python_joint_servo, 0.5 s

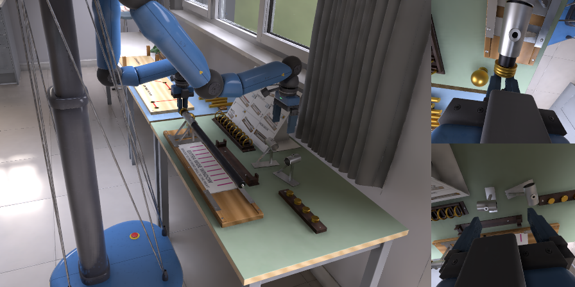R joints -2 31 71 0 -102 2, 618 -192 205, 0 0 -100, 0 -100 0, 94. L joints 7 -11 110 0 -99 -98, 362 253 113, 0 0 -100, -100 0 0, 13. Torso joints 763. Base. Camera -132 -1263 781, 36 81 -46, 92 -38 4
right.servo_j([-0.044, 0.547, 1.237, 0.000, -1.784, 0.043])
right.gripper.move(0.094)
left.servo_j([0.129, -0.196, 1.920, -0.003, -1.724, -1.705])
left.gripper.move(0.013)
torso.move(0.763)
base.move(0.000, 0.000, 0.000)

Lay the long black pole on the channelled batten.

right.servo_j([-0.043, 0.548, 1.235, 0.000, -1.784, 0.043])
left.servo_j([0.086, -0.198, 1.915, 0.003, -1.719, -1.661])
